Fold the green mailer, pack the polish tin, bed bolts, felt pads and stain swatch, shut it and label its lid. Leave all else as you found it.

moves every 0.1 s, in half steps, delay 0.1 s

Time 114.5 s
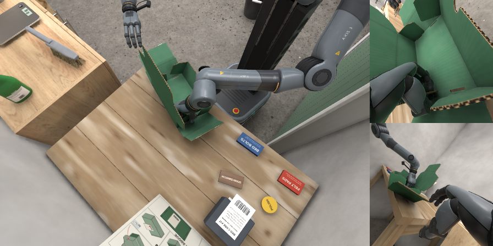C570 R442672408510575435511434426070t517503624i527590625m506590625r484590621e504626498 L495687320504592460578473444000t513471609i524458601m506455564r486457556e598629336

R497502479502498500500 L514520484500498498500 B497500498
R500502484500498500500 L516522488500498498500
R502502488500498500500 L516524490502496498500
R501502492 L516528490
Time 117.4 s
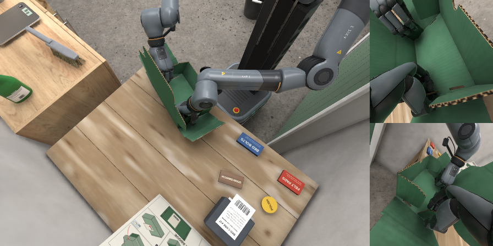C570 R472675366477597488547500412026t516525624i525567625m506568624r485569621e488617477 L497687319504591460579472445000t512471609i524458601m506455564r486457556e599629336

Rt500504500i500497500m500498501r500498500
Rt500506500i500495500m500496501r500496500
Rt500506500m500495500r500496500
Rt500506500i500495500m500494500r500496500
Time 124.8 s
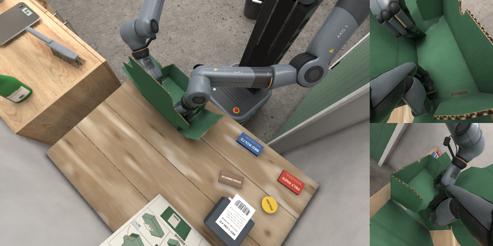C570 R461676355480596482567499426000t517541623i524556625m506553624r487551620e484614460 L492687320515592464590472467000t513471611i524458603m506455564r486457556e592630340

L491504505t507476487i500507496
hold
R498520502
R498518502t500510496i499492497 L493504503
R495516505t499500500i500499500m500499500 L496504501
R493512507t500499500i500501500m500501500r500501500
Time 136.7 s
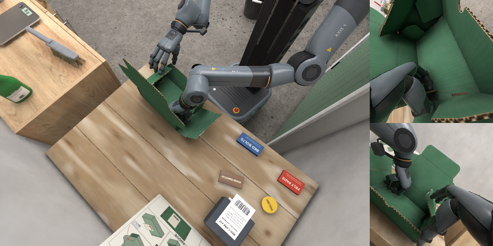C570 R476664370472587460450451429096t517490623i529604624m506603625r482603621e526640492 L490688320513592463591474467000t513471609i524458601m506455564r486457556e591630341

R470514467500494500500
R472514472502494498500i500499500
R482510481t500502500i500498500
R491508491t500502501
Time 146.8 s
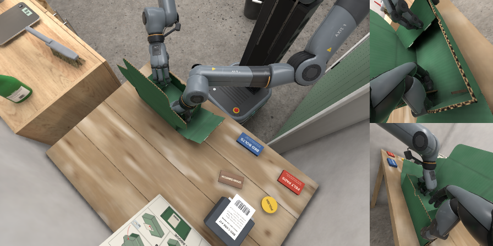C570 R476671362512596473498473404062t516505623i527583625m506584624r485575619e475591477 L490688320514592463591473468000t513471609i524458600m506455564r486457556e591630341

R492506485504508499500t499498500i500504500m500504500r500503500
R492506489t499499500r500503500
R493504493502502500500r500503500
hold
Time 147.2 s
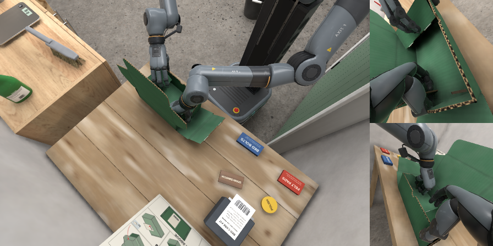C570 R476671361511596475493476403070t516501623i527587625m506588624r485578619e476594477 L490688320514592463591473468000t513471609i524458600m506455564r486457556e591630341

hold
Rt498502499r500500501
hold
Rt497502499
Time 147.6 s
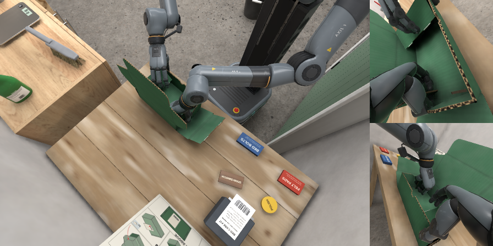C570 R475671361510596475492476403071t516500622i527588625m506588624r484580619e476595477 L490688320514592463591473468000t513471609i524458600m506455564r486457556e591630341

R495508491506498501500r500499500
R495510489514494502500t499503501i500501499m500501500r499507501
R493514489522496501500t500506502m500499500r500504501
R489520490528502502500t501511502i500498500m500498500r500502501
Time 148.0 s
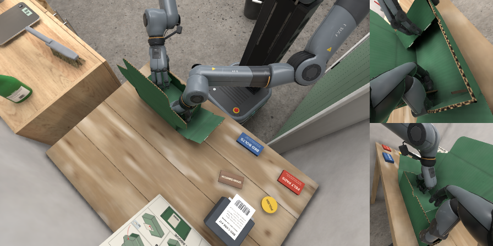C570 R476672361510598482494482402072t516500622i527588625m506589624r484583620e475592474 L490688320514592463591473468000t513471609i524458600m506455564r486457556e591630341

R489522494530506504500
R489522494527508506500t499509501
R489518494520506503500t499506500i500501500
Rt499504500m500501500
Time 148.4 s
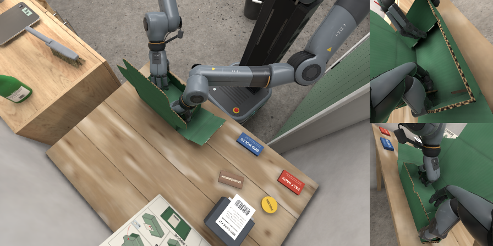C570 R475675361506600500490501401067t518502623i527586625m506587624r484585621e473587466 L490688320514592463591473468000t513471609i524458600m506455564r486457556e591630341

Rt499503500i500502500
R492508497502500500500
Rt498502501i500501500
Ri500501500
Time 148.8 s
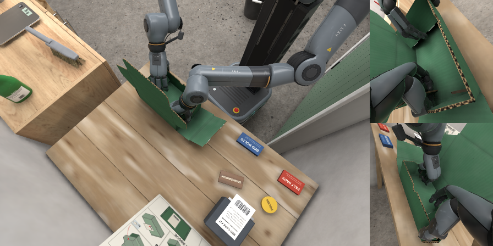C570 R474675361505600502489503401069t519502623i527588625m506587624r484585621e473587464 L490688320514592463591473468000t513471609i524458600m506455564r486457556e591630341

hold
R488506498498504500500t499505500
R484506502495510503500t499510500i500497500m500499500
R481508505499512504500t499514500i500495500m500497500
R481508503506512503500t499511500m500498500
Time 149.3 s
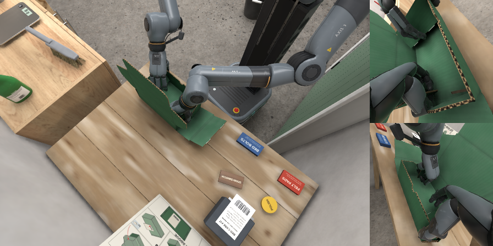C570 R474675361504600500486501401069t519502623i527588625m506587624r484585621e474589466 L490688320514592463591473468000t513471609i524458600m506455564r486457556e591630341

R482510499510510503500t498506500i500499500 L506536501
R484510498510508503500t498502500i500502500m500501500
Rt498500500i500503500
Rt498499500i500503500m500502500
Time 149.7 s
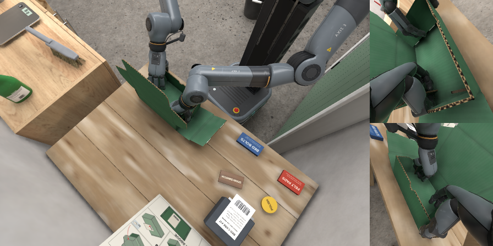C570 R472675362502600505478505403062t519507624i527585625m506586624r484585621e474590466 L490688320514592463591473468000t513471609i524458600m506455564r486457556e591630341

R488506500t498499500
Rt498499500i500502500
hold
Rt498499500
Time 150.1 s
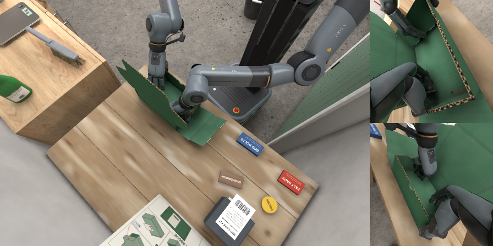C570 R472675362502600505478505403066t518505624i527588625m506587624r484585621e474590466 L490688320514592463591473468000t513471609i524458600m506455564r486457556e591630341

R490506503502498500500
R487508506504494501500
R486508510502488500500
R488508514500480500500i500501500
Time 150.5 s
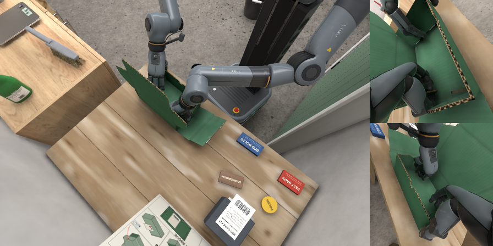C570 R471676363501600506482506402068t517503624i527589625m506587624r484586621e474589465 L490688320514592463591473468000t513471609i524458600m506455564r486457556e591630341

R487508518498474500500
R488508516498470498500r500499500e493460493
R484508510498474498500t500501500i500499500m500502500r500502500e494462485
R480506501498480500500e497468481
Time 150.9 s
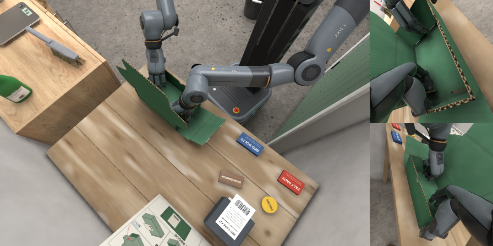C570 R470676366500600504504504400068t517504624i527589625m506588624r484588621e472581465 L490688320514592463591473468000t513471609i524458600m506455564r486457556e591630341

R479506493500488500500
R478506487500498498500
R480506483502504498500
R479506481
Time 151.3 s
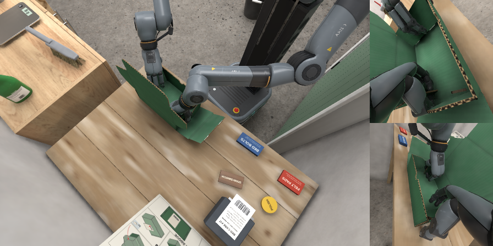C570 R467676365500600503509503400068t517504623i527589625m506589624r483590621e472579462 L490688320514592463591473468000t513471609i524458600m506455564r486457556e591629341

R477506478500506500500r500499501
R475506474500508500500r500498501
R479506481
hold
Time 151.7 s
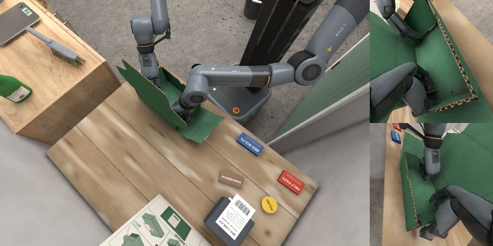C570 R464676360500600503506503400068t517504623i527589625m506589624r484590621e473580458 L490688320514592463591473468000t513471609i524458600m506455564r486457556e591629341

Rr500498500
hold
Rt500502500m500498500r500500499
R492506499498502500500t500505500i500496500m500495500r500501500
R494506501496502499500t500505500r500501500
R494506501498496500500t500505500m500495500
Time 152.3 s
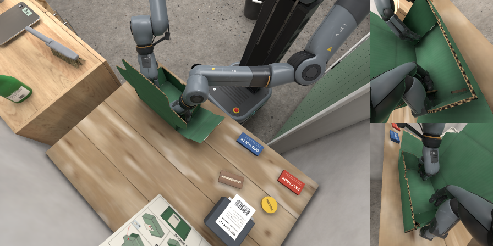C570 R464676360500600502505502400063t517507623i527587625m506586624r483591621e473581458 L490688320514592463591473468000t513471609i524458600m506455564r486457556e591629341

R492506499498490498500t500505500i500496500m500495500
R492508499500486498500t500505500i500496500m500495500r500500499
R494508499500484500500t500504500i500496500m500495500r500501500e499498490
R494508497500482500500t500504500i500496500m500495500r500501500
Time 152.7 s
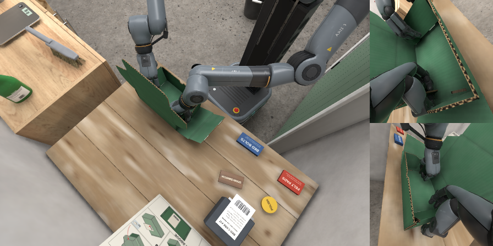C570 R463677361500600501514501401052t517512624i527582625m506580624r483592621e473580457 L490688320514592463591473468000t513471609i524458600m506455564r486457556e591630341

R494506497502482498500t500504500i500495500m500495500r500499501
R494506497502480498500i500495500m500501500r500499500
R494508499500478498500t500503500i499494500m500501500 L506534501
R494508499500476498500t500503500i499494500
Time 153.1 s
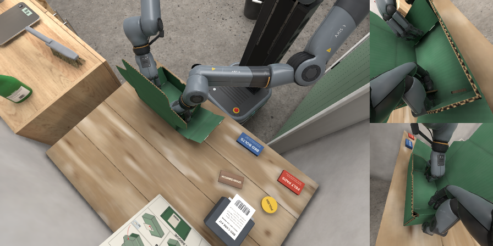C570 R463677361500600501526501403045t517516624i526577625m506577624r483592621e473583457 L490688320514592463591473468000t513471609i524458600m506455564r486457556e591630341

R492506497500474498500t500503500i499494500
R490506497500474500500t500503500i499494500
R490508497502472500500t500503500i499494500
R490508497502470500500t500503500i500499499
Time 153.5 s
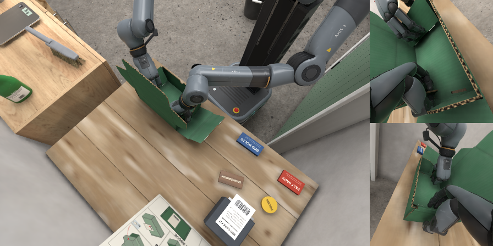C570 R462677361500600500544500410039t517519624i526571625m506579624r483592621e474589455 L490688320514592463591473468000t513471609i524458600m506455564r486457556e591630341

R490508497500470498500t500503500
R486506496500470498500t500503500e511512465
R486506496500470500500t500503500e512508461
R488506496500476500500t500503500i500501500
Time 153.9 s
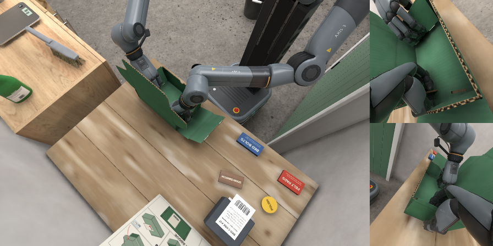C570 R461678361500600500563500422036t517522624i526572625m506579624r483592621e476593449 L490688320514592463591473468000t513471609i524458600m506455564r486457556e591630341

R490508499502484500500t500503500
R490508499t500503500
R490508499t500503500i500499500
R492508499500500500500i500499500
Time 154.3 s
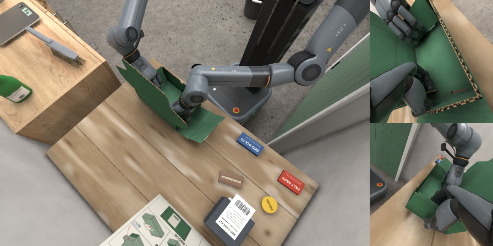C570 R460678361500600501573501431034t517526624i526575625m506579624r483592621e478594444 L490688320514592463591473468000t513471609i524458600m506455564r486457556e591629341

Rt500502500i500499500
Rt500502500i500499500
Ri500499500
Ri500499500
Rt499501500i500499500
Ri500499500
Rt500501500i500499500
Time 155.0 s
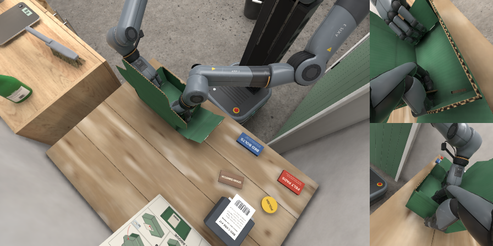C570 R459679361500600501573500431032t517530624i526577625m506579624r483592621e478594444 L490688320514592463591473468000t513471609i524458600m506455564r486457556e591629341

Rt500500499i500497499m500499500r500499500
Rt501505498i500494499m500497500r500498500
Rt501509497i499491499m500496499
Rr500498500
Rr500498500
Rr500498500
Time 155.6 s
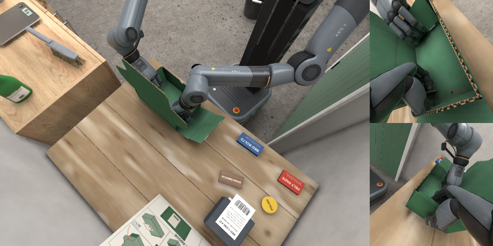C570 R459679361500600501573501431024t517534622i526574625m506576624r484590621e478594444 L490688320514592463591473468000t513471609i524458600m506455564r486457556e591629341

Rr500498500
Rt501512496i499489498m500497500r500497500
Rt503521491i499484496m500494499r500495500
Rt503521491i499483496m500494499r500495500
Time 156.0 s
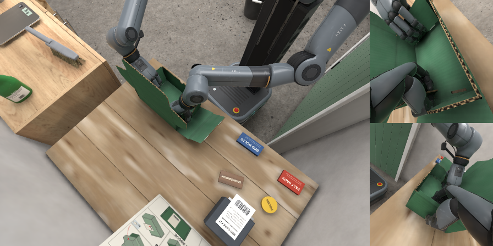C570 R459679361500600501573501431022t517536621i526573625m506575624r484587621e478594444 L490688320514592463591473468000t513471609i524458600m506455564r486457556e591629341

Rt503521492i499483496m500494499r500495500
Rm500494499r500495500
Ri499484496r500496500
Rt503520491i499483495m500494498r500496500
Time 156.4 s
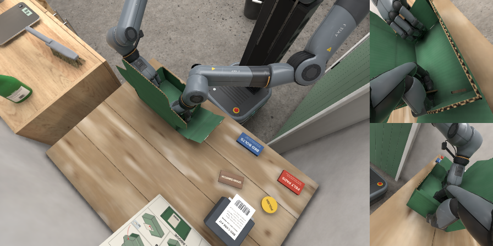C570 R459679362500600501572501431016t517539621i526571624m506572624r484581621e478594444 L490688320514592463591473468000t513471609i524458600m506455564r486457556e591630341

Rt503521491r500496500
Rr500496500
Rr500496500
Rm500495499r500496499
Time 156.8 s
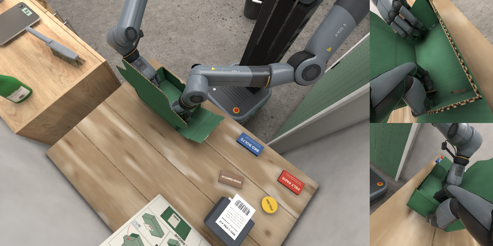C570 R459679362500600501572501431015t517539621i526570624m506571623r485576621e478594445 L490688320514592463591473468000t513471609i524458600m506455564r486457556e591629341

Rr500496499
hold
Rr500497500
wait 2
R499504494494500497500r500498500
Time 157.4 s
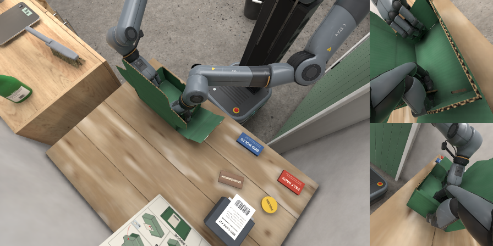C570 R459679362500600501572501431015t517539621i526570624m506571624r485571620e478594445 L490688320514592463591473468000t513471609i524458600m506455564r486457556e591629341

R499504496482500495500
R498506498473498492500
R496506499471496492500r500497500
R496508499471498492500
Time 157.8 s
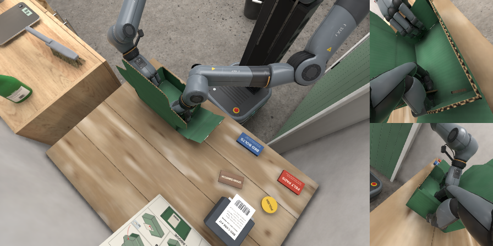C570 R459679362502599489573491432014t517539621i526569624m506570624r485570620e478597449 L490688320514592463591473468000t513471609i524458600m506455564r486457556e591629341

R496508497469498492500
R496508497469496492500r500496499
R496510497469494493500
R498512498475494494500
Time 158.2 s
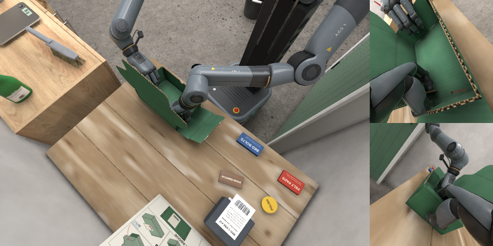C570 R458679362508595468573473437012t517541620i526569624m506570624r485570621e479603455 L490688320514592463591473468000t513471609i524458600m506455564r486457556e591629341

R499514494486498496500t502517492i499483495
R501516492
R501518492
R501522494
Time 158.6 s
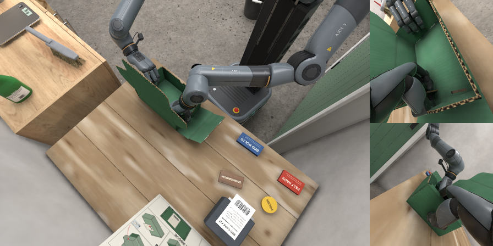C570 R458680362510590458574465442011t518542620i526569624m506570624r485570621e481606455 L490688320514592463591473468000t513471609i524458600m506455564r486457556e591629341

R495506495500500500500t502516494m500495499r500495499
hold
hold
hold
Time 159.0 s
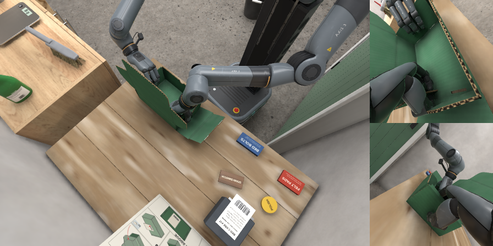C570 R458680362510591459574466442011t518542620i526569624m506570624r485570621e480606456 L490688320514592463591473468000t513471609i524458600m506455564r486457556e591629341

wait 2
R497508493 L506536501
R497514493
R497518493
R497520493t501515494r500494498
R497522493500500498500 L506536501
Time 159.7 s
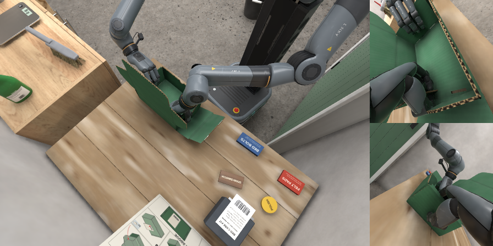C570 R458680363510590458574465442011t518542620i526569624m506570624r485570621e481606455 L490688320514592463591473468000t513471609i524458600m506455564r486457556e591629341

R497524495
Rt503518492i499485496m500496498r500496499
R497524495
hold
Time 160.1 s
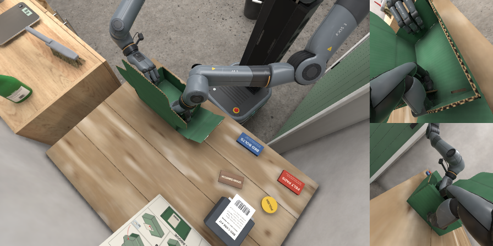C570 R458680363510590458574465442010t517543620i526569624m506570624r485570621e481606455 L490688320514592463591473468000t513471609i524458600m506455564r486457556e591629341

R497526493
hold
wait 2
R497532495
R497536495 L504538501
